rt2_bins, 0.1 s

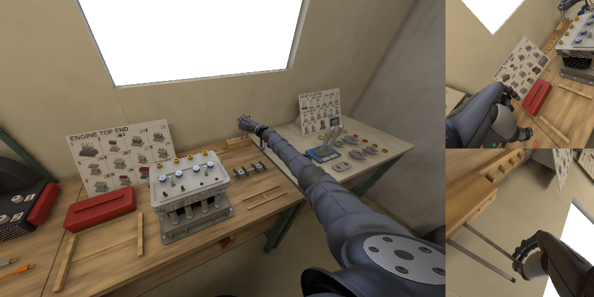R 815 -464 203, 92 -40 0, 40 92 0, 3, tips 15 37 124, 24 54 125, 6 54 126, -10 40 60, -21 40 54. L 470 371 351, -1 0 -100, -91 42 1, 43, tips 15 -7 125, 15 -87 126, 6 -43 74, -10 -40 66, -21 -39 60. Base. Head -23 39. Camera 129 -33 626, 72 -31 -63, -39 -92 0

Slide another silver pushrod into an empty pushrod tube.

0 128 128 128 128 128 128 255 128 128 128 128 128 128 128 128 128 128 129 127 128 129 127 128 128 128 128 128 128 142 128 128 128 128 128 128 128 128 128 128 128 128 128 128 128 128 128 128 128 128
